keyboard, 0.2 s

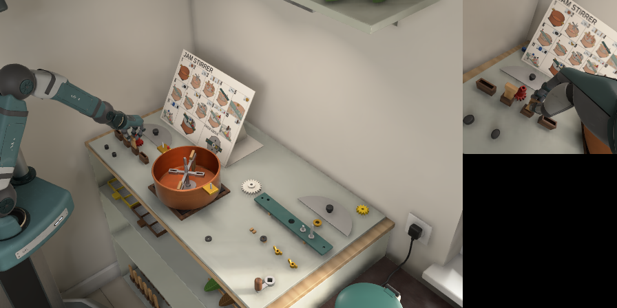R -409 1179 1536, -14 97 19, 79 -1 61, 7, tips 15 33 125, 24 53 127, 7 56 125. Base. Camera 1270, -2 64 77, 100 4 0

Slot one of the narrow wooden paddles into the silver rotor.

> x7 thumb 1 12 -5 index -1 -6 -2 middle 0 -5 -3
